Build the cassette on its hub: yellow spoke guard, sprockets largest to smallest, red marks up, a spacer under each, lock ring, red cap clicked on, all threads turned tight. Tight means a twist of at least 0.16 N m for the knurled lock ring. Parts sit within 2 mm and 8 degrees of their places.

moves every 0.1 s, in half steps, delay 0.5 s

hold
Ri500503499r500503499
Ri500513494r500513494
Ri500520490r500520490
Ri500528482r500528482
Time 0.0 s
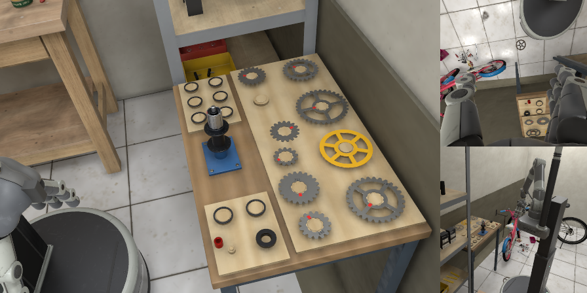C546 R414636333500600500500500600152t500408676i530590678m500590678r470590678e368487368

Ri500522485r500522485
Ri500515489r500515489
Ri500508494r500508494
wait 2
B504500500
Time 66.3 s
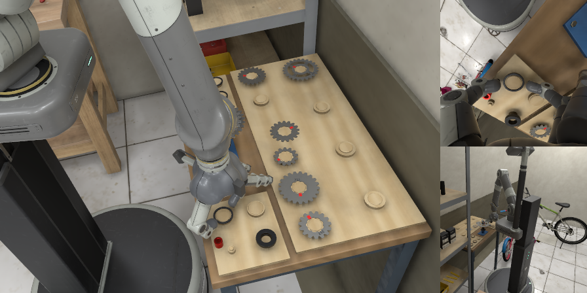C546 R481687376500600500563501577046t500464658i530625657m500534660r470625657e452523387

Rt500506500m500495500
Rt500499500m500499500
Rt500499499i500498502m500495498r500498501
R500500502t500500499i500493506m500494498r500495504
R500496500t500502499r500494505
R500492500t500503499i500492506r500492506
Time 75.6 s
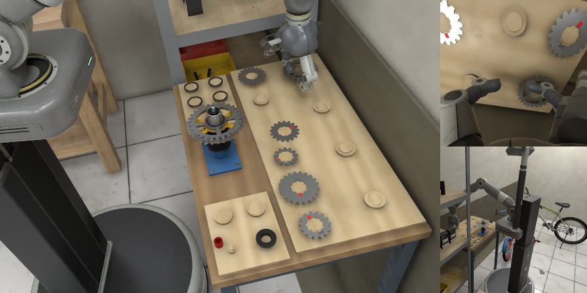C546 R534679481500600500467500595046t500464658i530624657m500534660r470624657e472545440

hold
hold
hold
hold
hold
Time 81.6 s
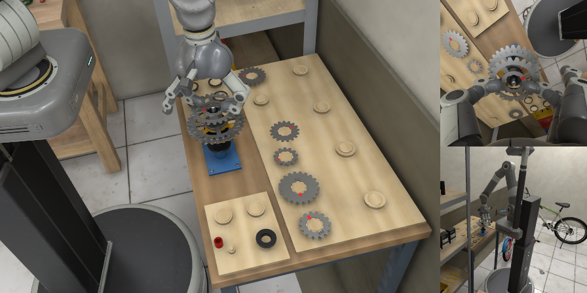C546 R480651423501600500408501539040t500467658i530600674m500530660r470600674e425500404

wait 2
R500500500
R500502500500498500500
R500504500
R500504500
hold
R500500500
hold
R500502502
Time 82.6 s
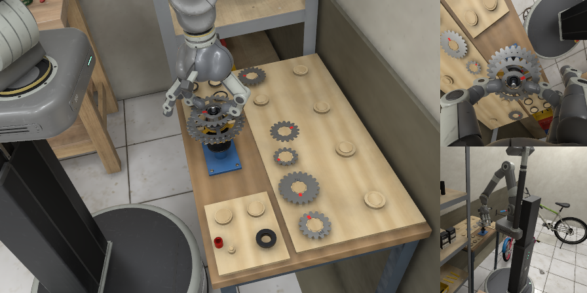C546 R480652422501600500408501538040t500467658i530600674m500530660r470600674e426501404

hold
R498500500
hold
R500500498
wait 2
R500500500
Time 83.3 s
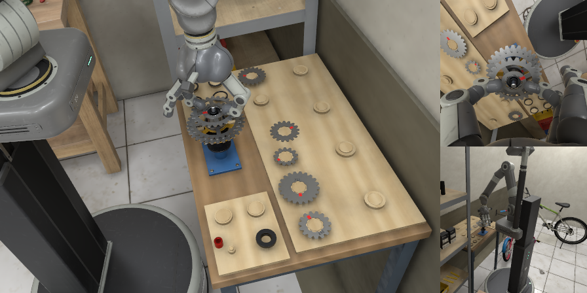C546 R480653423501600500408501538040t500467658i530600674m500530660r470600674e427501404

R500502500
R500504500
R500506500
R500510500
R500510500
R500508500
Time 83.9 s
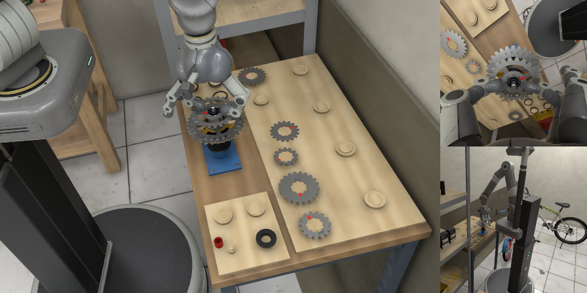C546 R480653423501600500408501538040t500467658i530600674m500530660r470600674e427501404

R500508500
R500510500
R500510500
R500510500
R500510500
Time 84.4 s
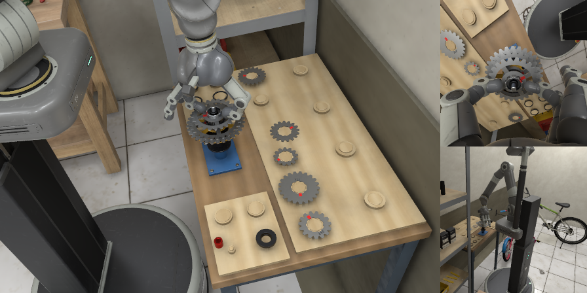C546 R480655423501600500408501538040t500467658i530600674m500530660r470600674e429503403

R500506500
R500502500
hold
hold
Rt500502499m500498499
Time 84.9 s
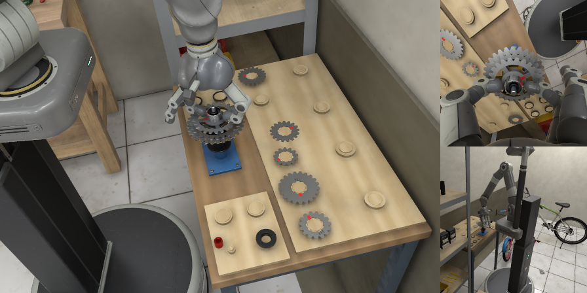C546 R480658423501600500408501538040t500467658i530600674m500530660r470600674e432504403

Rt500501500m500499500
Rt500498500m500502500
Rt500497500m500503500
Rt500496500m500504500
Ri500502499r500502499
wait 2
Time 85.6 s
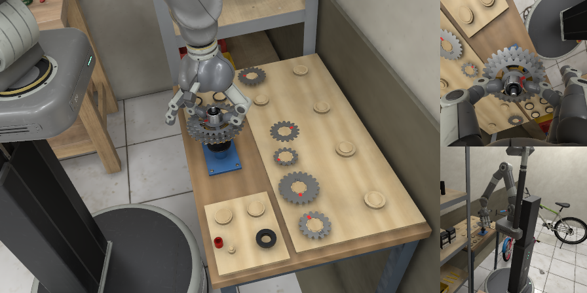C546 R480659423501600500408501538040t500467658i530600674m500530660r470600674e433504403

hold
Rt500499500
R500492500t500498500
R500482500500500502500
R501472512500494502500t500499500i500509494r500509494
R502464536500484502500t500501500i500516490r500515490
R495478564500470502500i500516489r500518488
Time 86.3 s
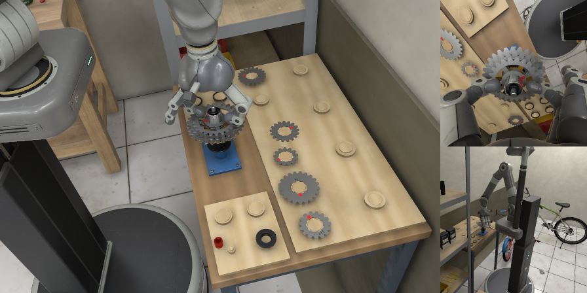C546 R480659423501600500408501538047t500463658i530602673m500534660r470602673e433504403

R482506591500456500500i500513490r500514490
R470530603500448500500i500506494r500508494
R462540604500446500500i500505496r500505496e545520547
R458544604502448500500e546524555
R458544604502448500500i500505496r500502498
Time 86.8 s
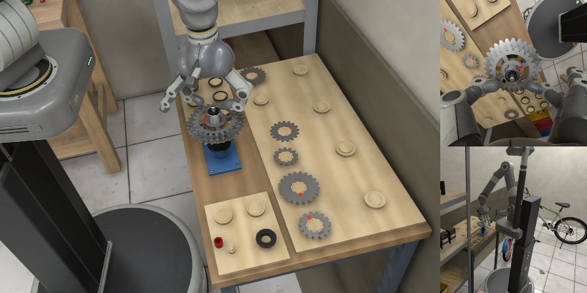C546 R480652428500600500404500530048t500462658i530613666m500534660r470611667e429502404

R460544604500448500500i500505496
R461544602500450500500
R463544595502452500500i500503497
R469540583502458500500
R474538568502466500500i500503497
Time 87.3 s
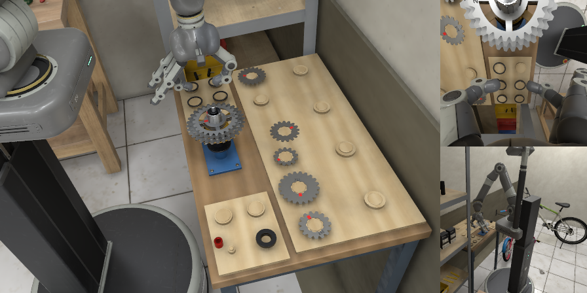C546 R471661456500600500402500480048t500463658i530620661m500534660r470624657e438506416

R480536550502474498500i500504496
R489530531502484498500
R494522513
R500512502
R500504500500500500500
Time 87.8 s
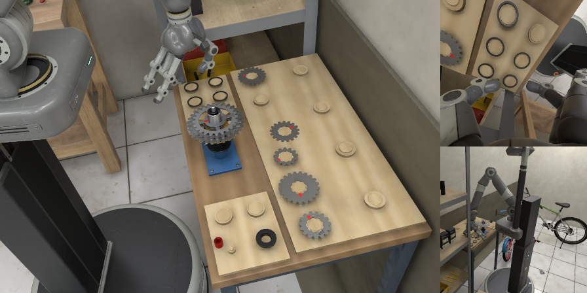C546 R461673482499600499421499439048t500463658i530622660m500534660r470624657e450516435

hold
hold
R500500498
hold
hold
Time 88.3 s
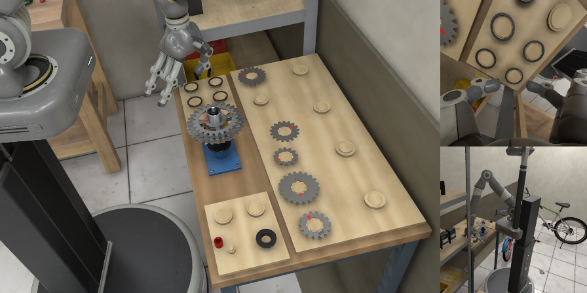C546 R459680488500600500427500432048t500463658i530622659m500534660r470624657e453522444

hold
R500510498
R500522498500498500500
R500526498
R498524500500498500500
R500518498
R500510500
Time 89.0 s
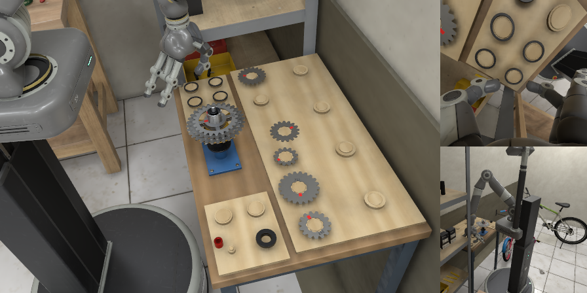C546 R459680488500600500427500431048t500463658i530622659m500534660r470624657e453522444

R500506500
hold
hold
Rt500504500i500503497m500496500
Rt500507500m500493500
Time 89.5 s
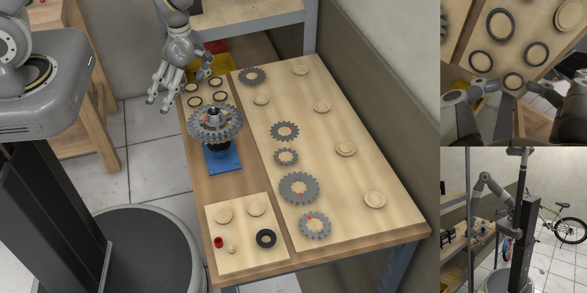C546 R459686488500600500428500430048t500463658i530622659m500534660r470624657e455526448

Rt500502500i500502498m500497499r500499501
Ri500503497m500497500r500501500
Rt500505500m500495500
hold
hold
Rt500501499m500498499r500499501
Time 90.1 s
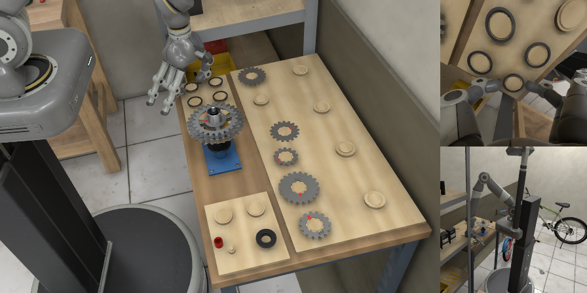C546 R459687488500600500428500430042t500466658i530621660m500531660r470624657e455527449

Rt500502498i500501499m500495497r500495504
Ri500499501r500493506
Rt500503499i500497502m500494498r500493506
R500498500i500497502r500492506
R500496500r500493505
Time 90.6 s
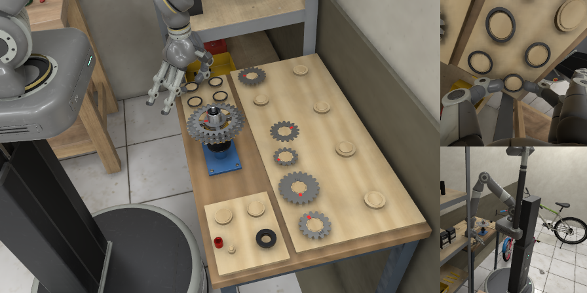C546 R459687488500600500428500430035t500469659i530620661m500528661r470625657e455527449

R500488500t500503499i500495504
R500482500i500494504r500494504
R498478498
R500474500i500498501r500496503
R500478500i500497502
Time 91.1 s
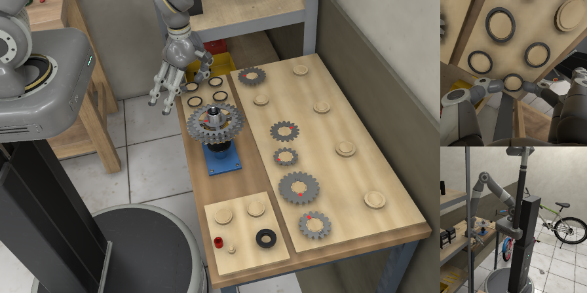C546 R459686488500600500428500430033t500470658i530617664m500526659r470617663e455527449

R500486500
hold
R500498500
hold
hold
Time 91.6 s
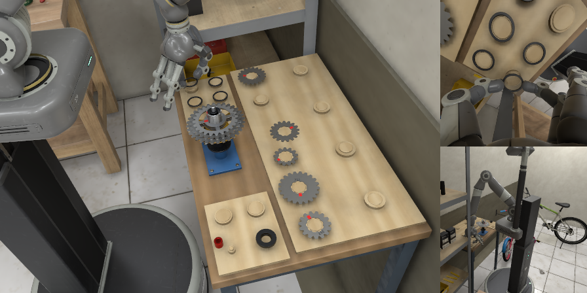C546 R459681488500600500428500430033t500470658i530610668m500526660r470609669e454523445

R502488496500502500500
R504476486500508500500
R510466465500520500500
R518458444500534500500
R525450422502546500500
R529444405500556502500
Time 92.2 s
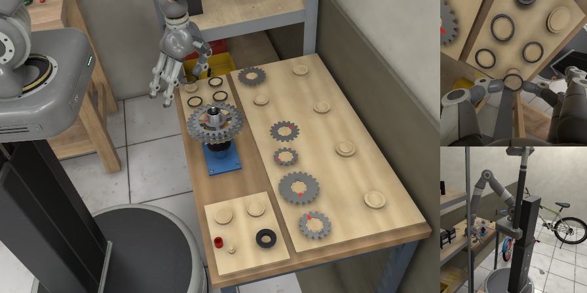C546 R459679488500600500428500430033t500470658i530608670m500526660r470608670e453522444

R531444399500560502500
R531446399500562500500
R532446397500562500500
R532446397500560502500
R534446397498560502500
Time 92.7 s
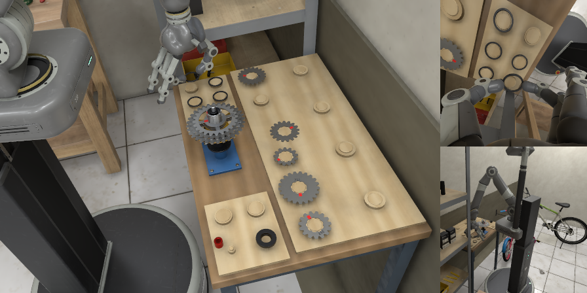C546 R463669476501600500413501451033t500470658i530608670m500526660r470608670e447513431

R533448401498560502500
R530460409500556502500
R527480418500548500500
R521510442498532500500
R511534469498518500500
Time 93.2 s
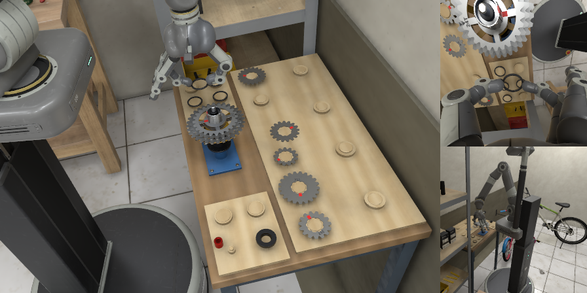C546 R471653447500600501400500508033t500470658i530608670m500526660r470608670e429502412

R505536489
R500524498
R498510500
hold
R500500500
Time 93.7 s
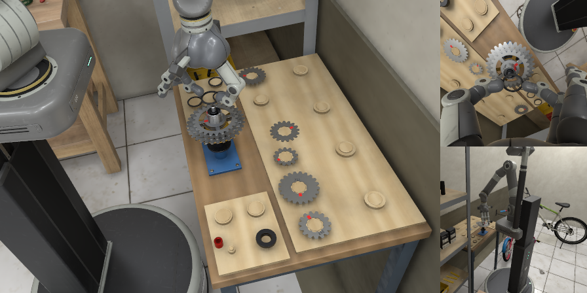C546 R479646424500600501415500553033t500470658i530608670m500526660r470608670e421499406

hold
hold
hold
hold
hold
